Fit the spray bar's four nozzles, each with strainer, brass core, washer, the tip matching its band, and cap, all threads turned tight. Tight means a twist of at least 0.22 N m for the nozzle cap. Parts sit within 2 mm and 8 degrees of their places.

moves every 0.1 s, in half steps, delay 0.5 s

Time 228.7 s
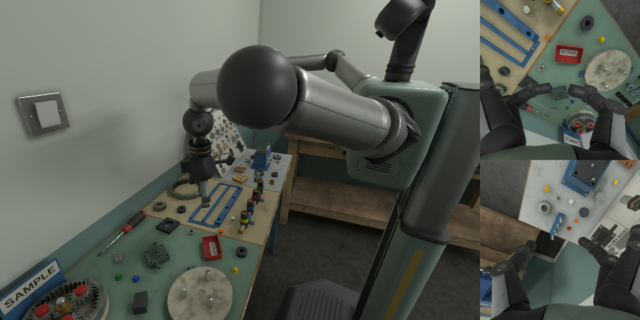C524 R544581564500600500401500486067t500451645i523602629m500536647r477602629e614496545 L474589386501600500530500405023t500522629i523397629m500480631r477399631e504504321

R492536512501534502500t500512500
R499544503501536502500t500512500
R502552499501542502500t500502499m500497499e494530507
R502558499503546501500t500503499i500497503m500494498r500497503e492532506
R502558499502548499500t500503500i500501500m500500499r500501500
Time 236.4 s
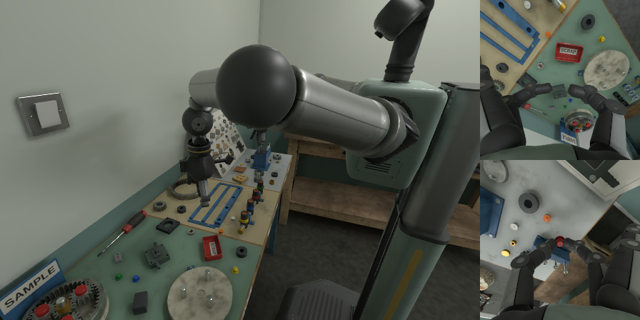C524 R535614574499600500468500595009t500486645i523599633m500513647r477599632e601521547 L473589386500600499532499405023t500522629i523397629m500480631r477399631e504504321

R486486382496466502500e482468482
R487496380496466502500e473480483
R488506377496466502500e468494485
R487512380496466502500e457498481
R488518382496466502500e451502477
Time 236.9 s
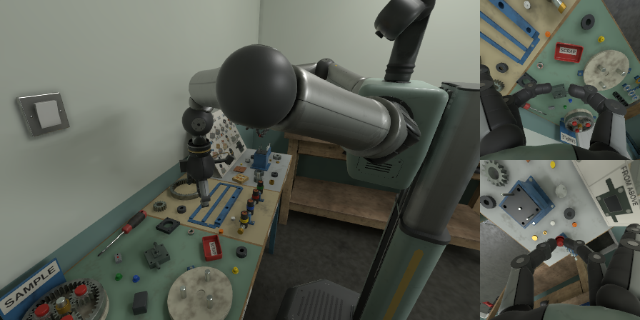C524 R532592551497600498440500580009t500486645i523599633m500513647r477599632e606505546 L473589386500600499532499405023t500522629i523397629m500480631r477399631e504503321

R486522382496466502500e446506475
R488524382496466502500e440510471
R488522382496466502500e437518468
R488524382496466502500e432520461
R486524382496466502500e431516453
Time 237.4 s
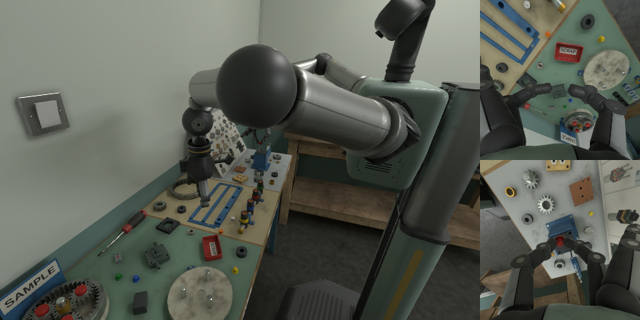C524 R528592518497600495417500556009t500486645i523599633m500513647r477599632e599500541 L473589386500600499532499405023t500522629i523397629m500480631r477399631e504503321

R487522384496466502500e432514446
R488524382496466500500e431514438
R487524384496466500500e432516431
R488522392496468502500e440514429
R490520402496472502500
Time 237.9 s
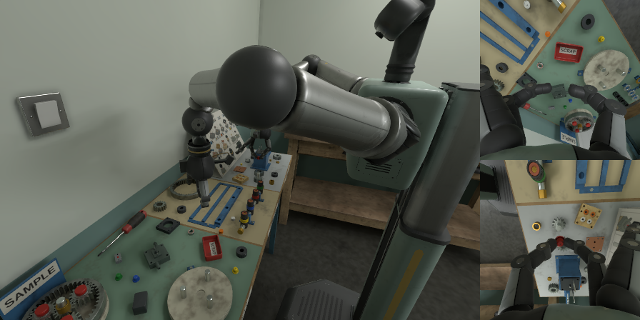C524 R524599485498600491404500526009t500486645i523599633m500513647r477599632e582503532 L473589386500600499532499405023t500522629i523397629m500480631r477399631e504504321

R492514423498478501500
R498510447498484501500
R500506468498490501500
R501502487498496501500
hold
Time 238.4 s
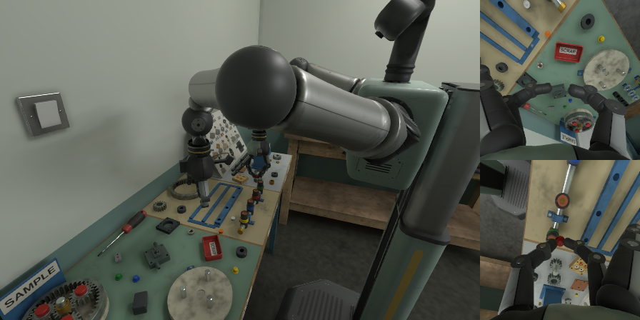C524 R520605453501599488400500494009t500486645i523599633m500513647r477599632e564506514 L473589386500600499532499405023t500522629i523397629m500480631r477399631e504504321

R503498501
hold
hold
hold
hold
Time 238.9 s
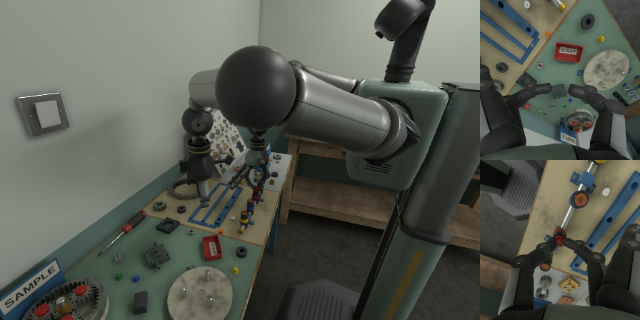C524 R518608440503599487402500481008t500486645i523599633m500513647r477599632e557508504 L473589386500600500532499405023t500522629i523397629m500480631r477399631e504504322

R503498503
hold
R503498503
hold
hold
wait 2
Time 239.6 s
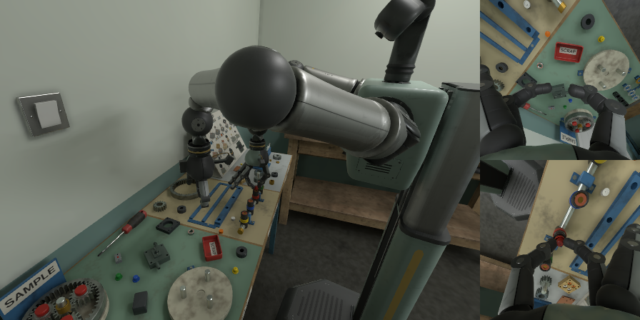C524 R518608440503599487402500481008t500486645i523599633m500513647r477599632e558508504 L473589386500600500532499405023t500522629i523397629m500480631r477399631e504504321

hold
R503500501499500503500
R504504500499500507500
R505508502497500508500
R505508502
R503506501
R502504499
R502504499
hold
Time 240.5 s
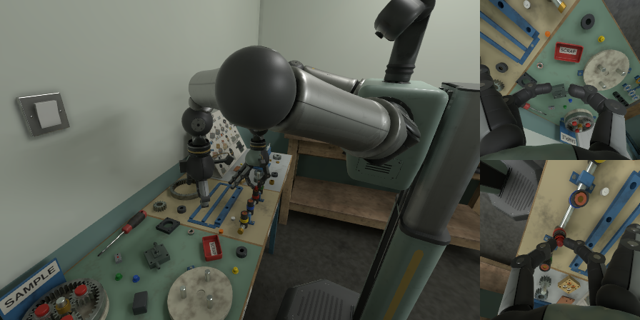C524 R518609440500599486402498481009t500486645i523599633m500513647r477599632e558509506 L473589386500600500532499405023t500522629i523397629m500480631r477399631e504504321

R503498501
hold
hold
hold
hold
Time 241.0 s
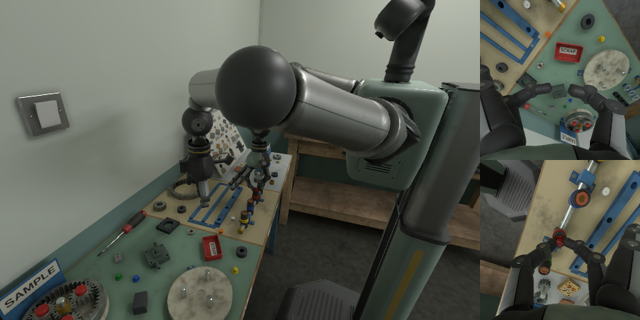C524 R518611440499599485402496481008t500486645i523599633m500512647r477599632e558510507 L473589386500600500532499405023t500522629i523397629m500480631r477399631e504504321

hold
hold
R503498503
R504500505
hold
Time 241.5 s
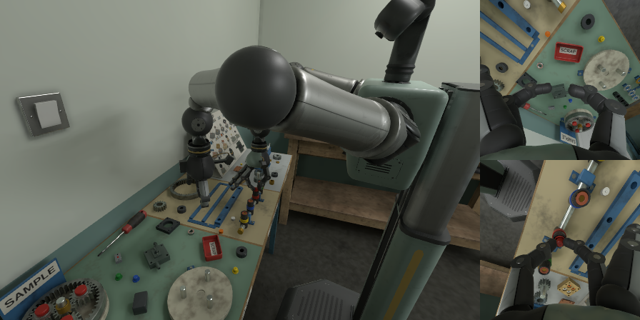C524 R518610440499599485402496481008t500486645i523599633m500512647r477599632e558510507 L473589386500600500532499405023t500522629i523397629m500480631r477399631e504504321

R503500503
Rt500502499m500496498
Rt500501500m500499500
Rt500499500m500501500
hold
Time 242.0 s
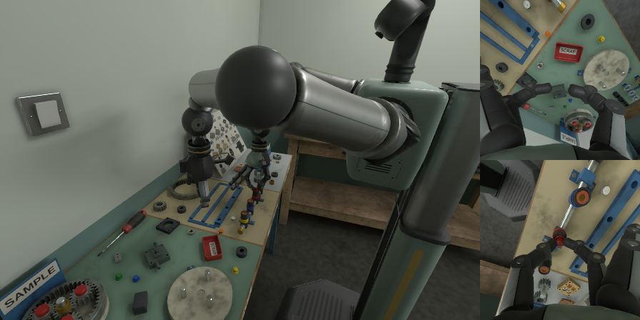C524 R518610441499599485402496481009t500486645i523599633m500513647r477599632e559510507 L473589386500600500532499405023t500522629i523397629m500480631r477399631e504504321

Rt500499500m500501500
Rt500498500m500501500
Rt500496500m500503500
Rt500495500i500501499m500505500r500501499
Rt500496499i500502498m500504499r500502498
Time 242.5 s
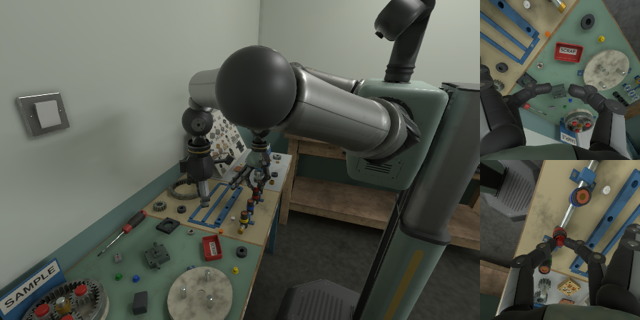C524 R518611441499599485402496481010t500486646i523599633m500514647r477599632e559510508 L473589386500600500532499405023t500522629i523397629m500480631r477399631e504504321

Ri500503497m500502499r500503497
hold
hold
hold
Ri500503498r500503497
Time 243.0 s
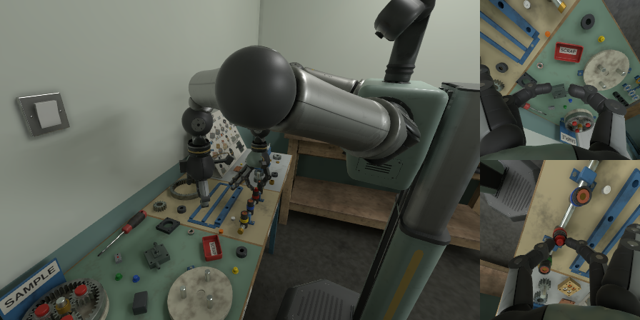C524 R518611441499599485402496481018t500482646i523599633m500517647r477599632e559510507 L473589386500600500532499405023t500522629i523397629m500480631r477399631e504504321

hold
Ri500504496r500503498
hold
Rr500504496
Rr500503497 Lt500506507m500494506
Lt500520515m500477515
Lt500540518m500458517
Lt500545512m500453510
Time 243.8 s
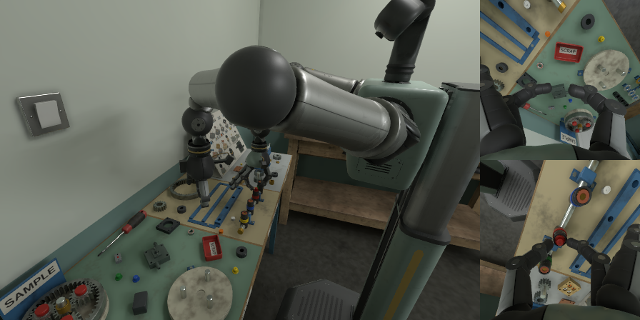C524 R518611441499599485402496481020t500480645i523600631m500518647r477598633e559510507 L473589386500600500532499405023t500522629i523397629m500480631r477399631e504504321

Lt500535504
Lt500520499m500482498
Lt500511497
hold
R503496501 Lt500501499m500501500r500498498
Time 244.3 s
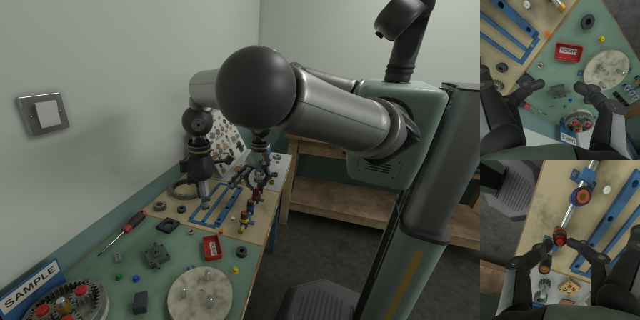C524 R518611441499599485402496481020t500480645i523603629m500518647r477602629e559510507 L473589386500600500532499405059t500537642i523397629m500461645r477399631e504504321

R504480505500496500500 L499500498t500496499m500505500
R506462515502490499500 L494504496t500493500m500509500e500494504
R517460541502470499500 L491506493t500490499m500510499r500498498e500490506
R531468569503446501500 L488508492t500490499m500510499e500492504
R542476595504430500500 L483512490499502503500t500491499m500510499
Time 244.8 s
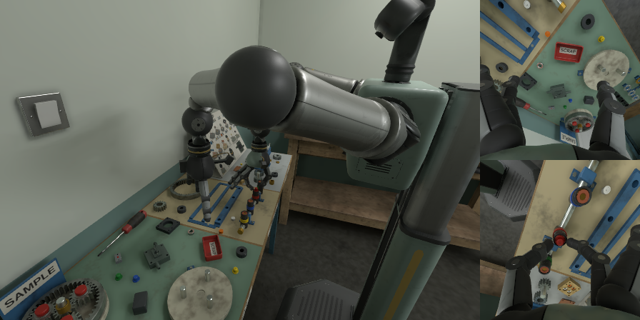C524 R518611441499599485402496481020t500480645i523603629m500518647r477602629e559510507 L473589386500600500532499405126t500574646i523397629m500426647r477399631e504504321

R546480606504424500500 L478514488t500493500m500511500
R549482607504422500500e557458544 L472518484t500494500m500511500
R549482607504420500500e559458538 L467520479499500503500t500494500m500512500
R549482607504420500500e560464536 L467522477500502504500t500493500m500512500
R549484607505420502500e565468536 L466522480500502504500t500493500m500512500
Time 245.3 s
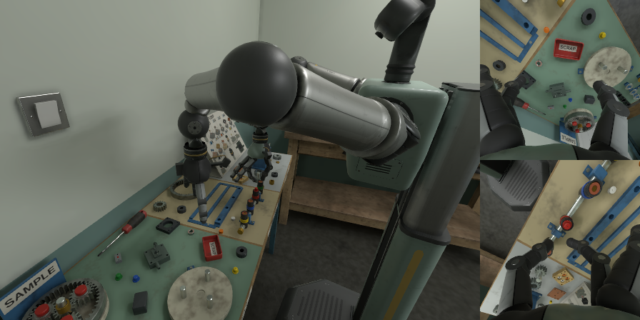C524 R521603449501599487409496460020t500480645i523603629m500518647r477602629e564503513 L471591384500600500532499405109t500564645i523397629m500438647r477400631e505502322

R549482607503420503500e568470534 L466520480t500492500m500512500
R549482607501420502500e574488543 L466520480499502503500t500491500m500512500
R549482607501420502500e578502548 L466522480500502504500t500491500m500512500
R549484607502420504500e583514548 L466522480t500491500m500512500
R547482608502420504500e588518546 L464522480499500503500t500491500m500512500
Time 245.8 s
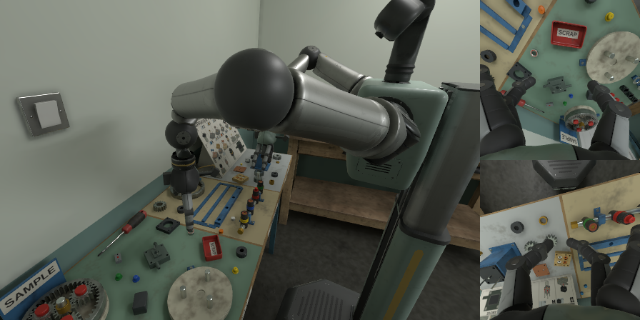C524 R534599478507600494459497409020t500480645i523603629m500518647r477602629e581493526 L462596379498600499530500405083t500555645i523397629m500454646r477400631e504505322

R549484607502420504500 L466522480499502503500t500491500m500511500
R549484607499420503500 L465522478500502504500t500490500m500505500e490524506
R546484600499424503500 L465520478500502504500t500489500m500505500e490526506
R540486585501434502500 L465522478t500488500e489522511
R531488569501448502500 L466522480499502503500t500487499m500502500e488524514
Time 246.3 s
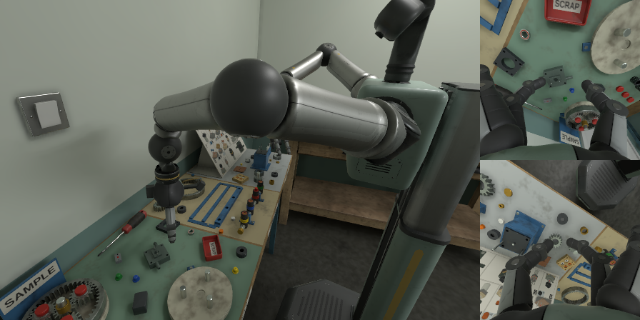C524 R546594508505600499533498406020t500480645i523603629m500518647r477602629e603490538 L451603374496600499529500404056t500544645i523397629m500471646r477400631e502507323

R522492547500464500500 L463522479500502504500t500493500
R514494529500478500500 L465522478500500504500t500498499i500502502m500504499r500499499
R507496512 L465520478500500504500t500499500i500499500m500501500r500497498
R503498503500496500500 L466520480499502503500t500496500m500500501e488524518
R502498499 L469518483499502503500t500497500i500501500m500502500r500498498e488526518
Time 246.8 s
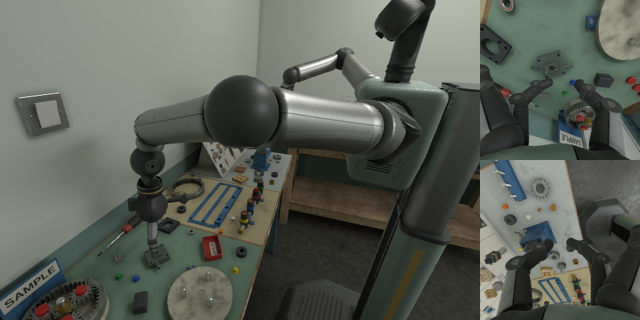C524 R558590536500600500586500449020t500480645i523603629m500518647r477602629e627493546 L441609368494600498528500404032t500531645i523397629m500481647r477400631e500513325

L473520481i500502502r500502501
L476516484499500503500t500498500i500499499m500499500r500499499
L479512487500502504500t500497500i500496496e493520514
L483508490i500497497e494520511
L485508489i500497497
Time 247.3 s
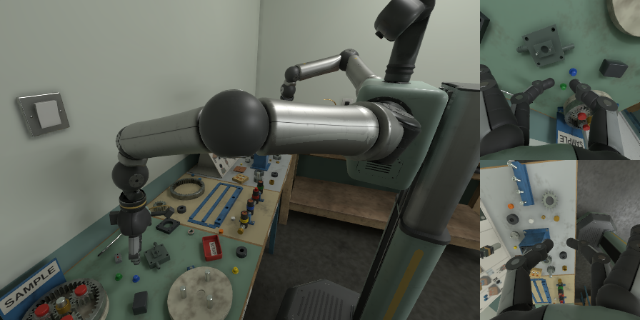C524 R561589543500600499594500467020t500480645i523603629m500518647r477602629e632495547 L431616362491600498527500404023t500524645i523397629m500483646r477399631e497518328

L488506492
L492506492
L494502496
L497500497
hold
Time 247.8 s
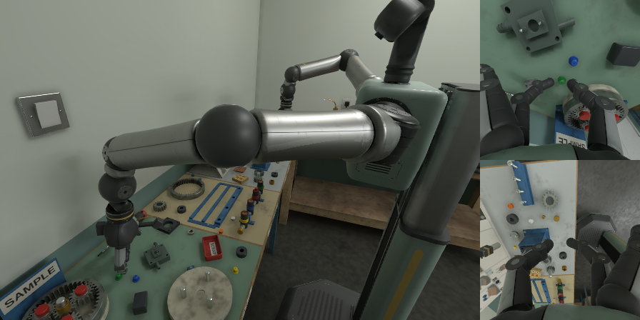C524 R561589543500600500594500467020t500480645i523603629m500518647r477602629e632495546 L424620358489599497526500403020t500520645i523400631m500483647r477398629e496523331

hold
hold
hold
hold
hold
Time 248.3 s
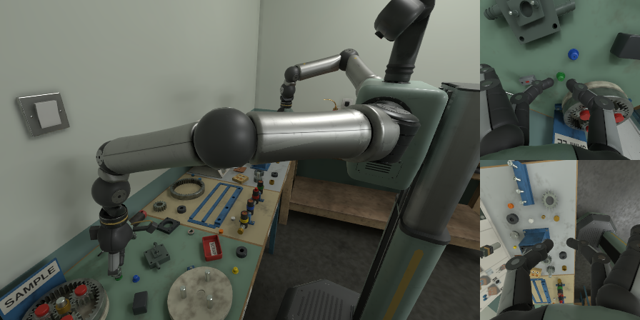C524 R561589543500600500594500467020t500480645i523603629m500518647r477602629e632494546 L421622356489599497525500403019t500519645i523400631m500482647r477398629e495524333

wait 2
L502500499
L499504498
L499508498
L499510498
L499510498
L499508498
L500508500
L502508499
L502508499
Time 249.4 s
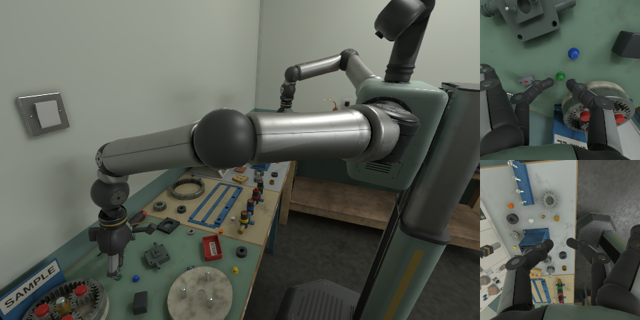C524 R561589543500600500594500467020t500480645i523603629m500518647r477602629e632494546 L420623356489599497526500403019t500519645i523400631m500482647r477398629e494525334

L502504499
L502502499
L502502499
hold
L503502501
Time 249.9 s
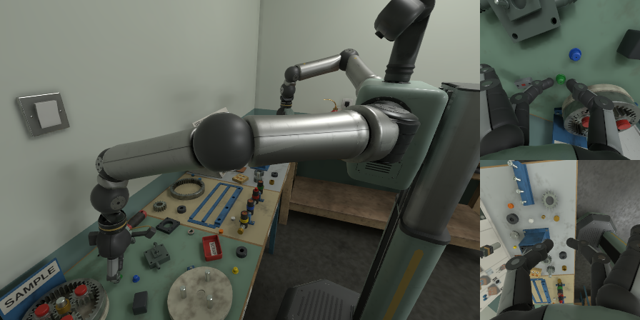C524 R561589543500600500594500467020t500480645i523603629m500518647r477602629e632494546 L420626356489599497526500403019t500519645i523400631m500482647r477398629e494527335

hold
L502498499
hold
hold
Lm500499500
hold
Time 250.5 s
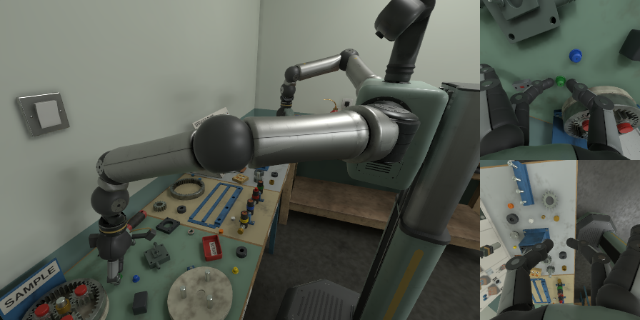C524 R561589543500600500594500467020t500480645i523603629m500518647r477602629e632494546 L420628356488599497526500403019t500520645i523400631m500483646r477398629e494528336

hold
Lt500498500i500498498m500502500
Lt500495500m500505500
hold
Lt500495500m500505500
Lt500495500i500497497m500505500
Lt500495500m500505500
Lt500498499m500503498r500501501
Li500499499m500503498r500503503
Lr500505504
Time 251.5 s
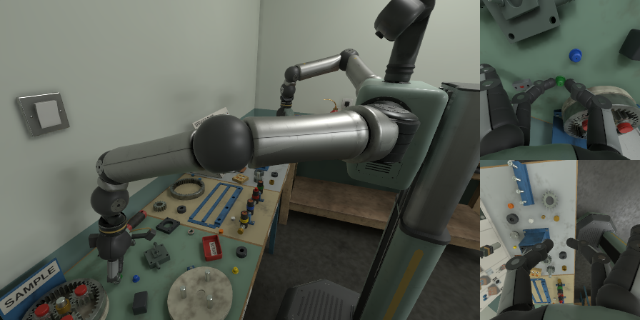C524 R561589543500600500594500467020t500480645i523603629m500518647r477602629e632494546 L419628356489599497526500403012t500516645i523401632m500486647r477398629e494528336

Li500500499r500505504
hold
Li500499499r500503502
hold
hold
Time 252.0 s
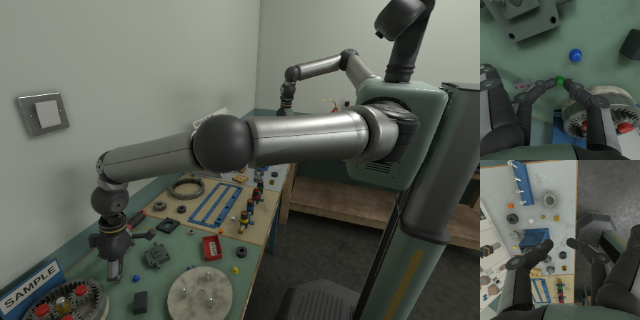C524 R561589543500600500594500467020t500480645i523603629m500518647r477602629e632494546 L419628356489599497526500403009t500514645i523402633m500487646r477399630e494528336

L507478501
L514458507
L533444527
L556442546501502497500
L572452563
L579468576500502496500
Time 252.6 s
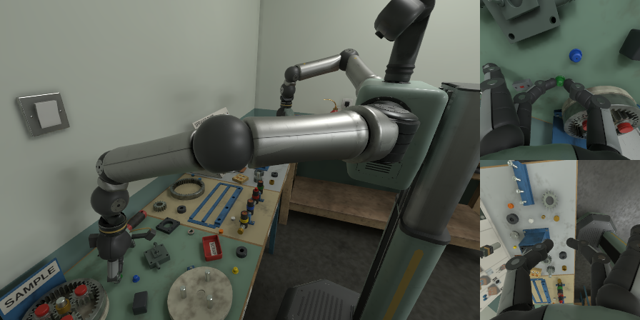C524 R561589543500600500594500467020t500480645i523603629m500518647r477602629e632494546 L420627356489599497526500403009t500514645i523405636m500487646r477405635e494528336

L583480580e500486504
L584486582500500496500e496486512
L586488583500502496500e493488520
L586488581e490486528
L586490581503502497500e489478537
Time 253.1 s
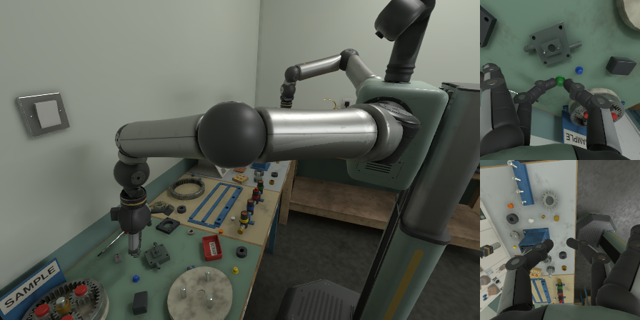C524 R561589543500600500594500467020t500480645i523603629m500518647r477602629e632494546 L433614368490599498525500403009t500514645i523405636m500487646r477405635e497521328

L584490582502502495500e487480542
L585490580e486486549
L584490582501500497500e487476557
L584490582503500497500e489472567
L583488580502502495500
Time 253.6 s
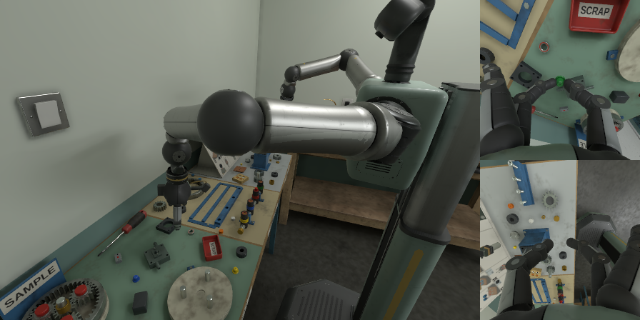C524 R561589543500600500594500467020t500480645i523603629m500518647r477602629e632494546 L455611390492600498523500403009t500514645i523405636m500487646r477405635e496517331

L585490580
L585490580500502496500e492490581
L584490582e501470591
L584488582501502497500e505472591
L583490580503502497500e508488588
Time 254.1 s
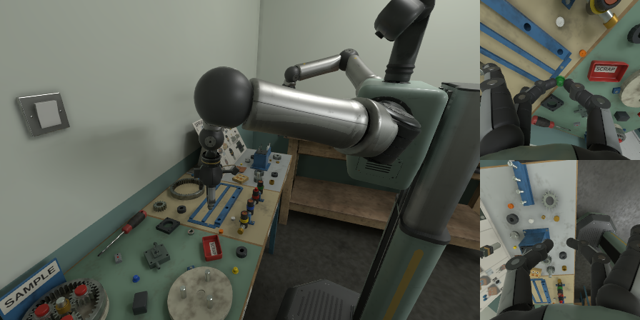C524 R561589543500600500594500467020t500480645i523603629m500518647r477602629e632494546 L478608413495600499522500403009t500514645i523405636m500487646r477405635e493510344

L583490580e510498587
L582490578501500497500e515498589
L579492576500502496500e519502587
L567498563e517508573
L553504550503500497500e515512557
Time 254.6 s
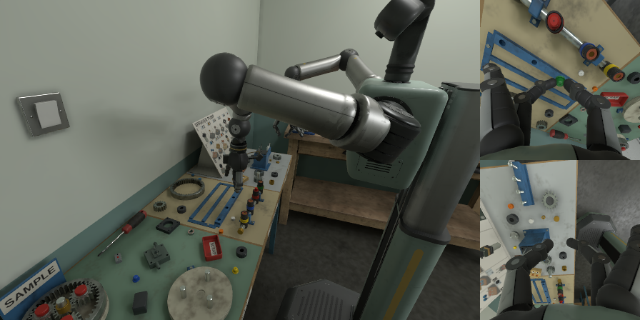C524 R561589544500600499594500467020t500480645i523603629m500518647r477602629e632494546 L501606436498600499520499402009t500514645i523405636m500487646r477405635e492505367

L534510529e511512537
L516514513
L505510502
hold
L501500497500502500500
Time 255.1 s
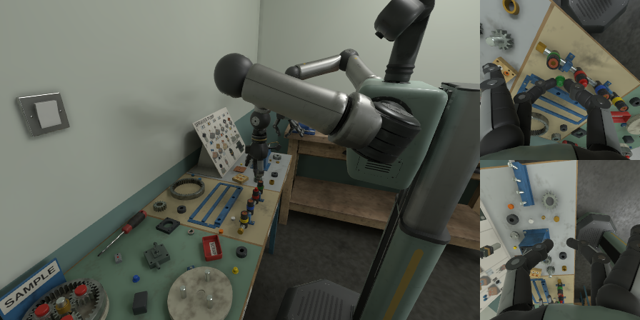C524 R561589544500600499594500467020t500480645i523603629m500518647r477602629e632494546 L522605456501600499519499402009t500514645i523405636m500487646r477405635e497505390

hold
L501498497
hold
hold
hold
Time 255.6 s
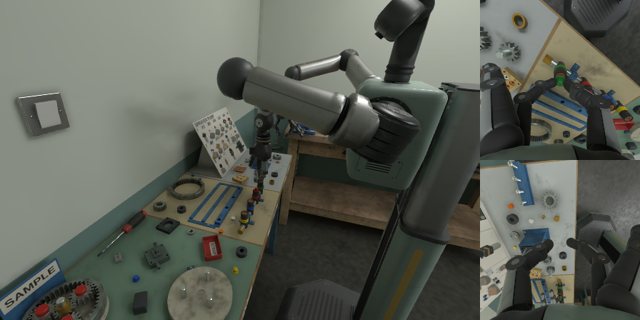C524 R561589543500600499594500467020t500480645i523603629m500518647r477602629e632494546 L525607460502600500520500402009t500514645i523405636m500487646r477405635e498507395

hold
hold
L498500496
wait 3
L501498497
hold
hold
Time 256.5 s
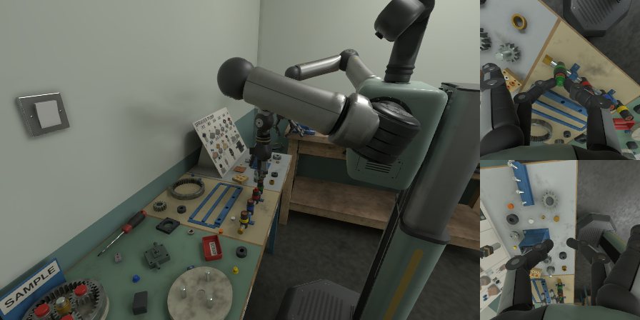C524 R561589544500600499594500467020t500480645i523603629m500518647r477602629e632495546 L525607460502600500519500402009t500514645i523405636m500487646r477405635e498507396

L501500497
L503504497
L504508498
L503510497
L501508497
L501504497
L501502497
L501502497
L501502497
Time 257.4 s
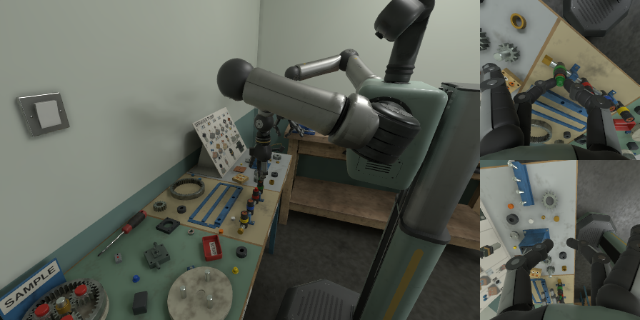C524 R561589543500600499594500467020t500480645i523603629m500518647r477602629e632495546 L525609460502600500519500402009t500514645i523405636m500487646r477405635e498508396

L501502497
L501502497
L501498497
hold
hold
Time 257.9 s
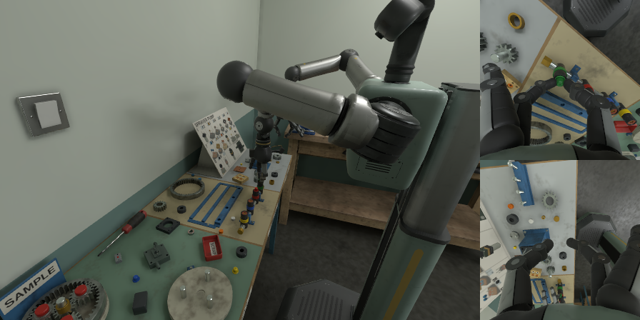C524 R561589543500600499594500467020t500480645i523603629m500518647r477602629e632495546 L525610459502600500519500402009t500514645i523405636m500487646r477405635e498509396

hold
hold
hold
hold
L498500496
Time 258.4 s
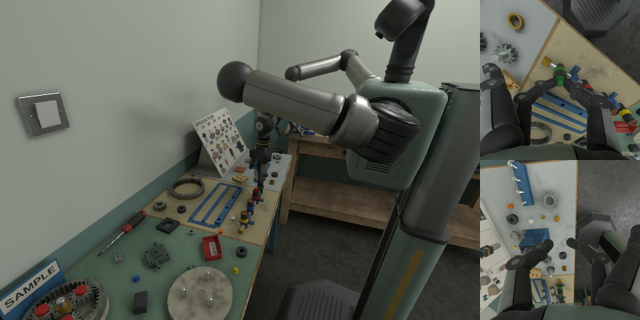C524 R561589544500600499594500467020t500480645i523603629m500518647r477602629e632495546 L525610459502600500519500402009t500515645i523405636m500488646r477405635e498509396

L497500497
L497500497
hold
Li500497498m500502500
Lt500499500i500499499m500501500
Lt500501500i500499500m500499500
Li500501501
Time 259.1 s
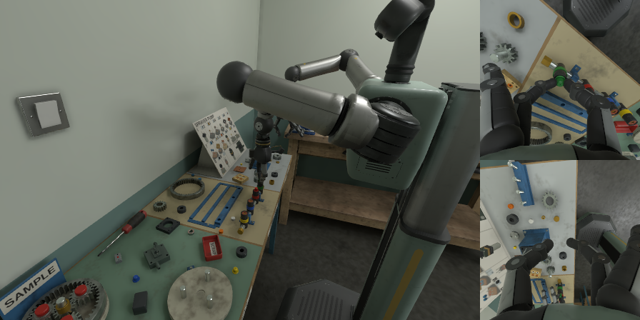C524 R561589544500600499594500467020t500480645i523603629m500518647r477602629e632495546 L525611459502600500519500402009t500515645i523405636m500488646r477405635e498509396

Lt500501500m500498500
Lt500502500m500498500
Lt500503500m500496500
Lm500495501
hold
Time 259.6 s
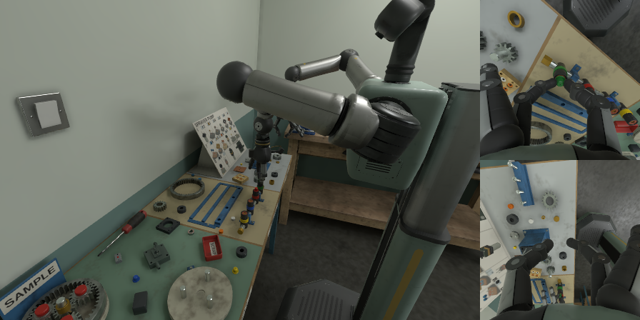C524 R561589543500600499594500467020t500480645i523603629m500518647r477602629e632495546 L524610459502600500519500402010t500515645i523404635m500488646r477405635e498509396

Li500496497r500496497
Lt500501500i500494495r500494496
Li500495496r500494495
Li500496496r500496497
Li500497497r500498498
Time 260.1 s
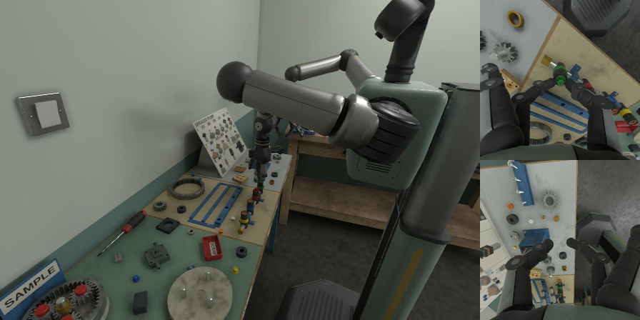C524 R561589544500600499594500467020t500480645i523603629m500518647r477602629e632495546 L524611459502600500519500402016t500518645i523405636m500484646r477405635e498509396

hold
L498496496i500496496
L498478496i500496496r500497497
L494458492r500496496
L475456467500498500500r500496496
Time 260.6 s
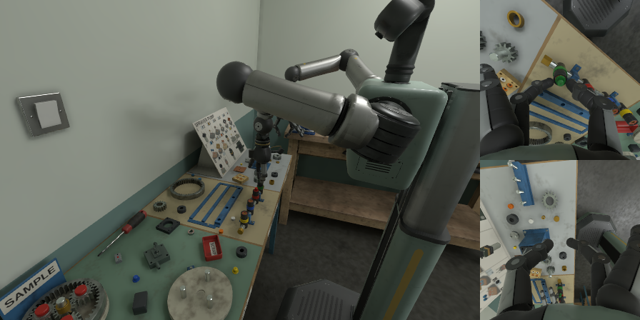C524 R561589543500600499594500467020t500480645i523603629m500518647r477602629e632495546 L524611459502600500519500402019t500519645i523401632m500482647r477398630e498509396

L454466441r500496496
L435484421500496500500e479488411
L423500408500492500500i500496496r500496496e481496402
L420510406500492500500e484506398
L420512406500492500500e489512401
